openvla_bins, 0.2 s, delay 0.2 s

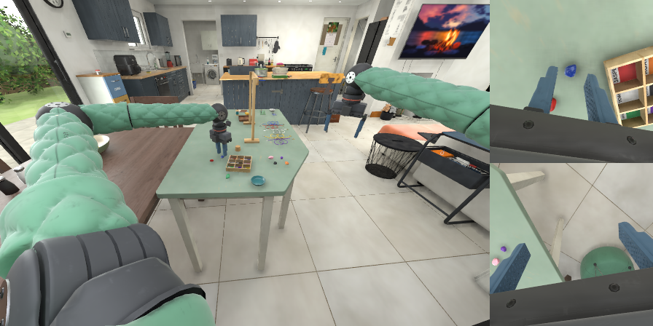R 415 -139 708, 0 83 55, 78 35 -53, 110. L -121 -56 867, 0 83 56, 78 34 -52, 34. Camera 468, 0 -83 -56

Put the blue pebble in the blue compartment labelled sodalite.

128 128 128 128 128 128 255 128 131 129 128 128 128 80
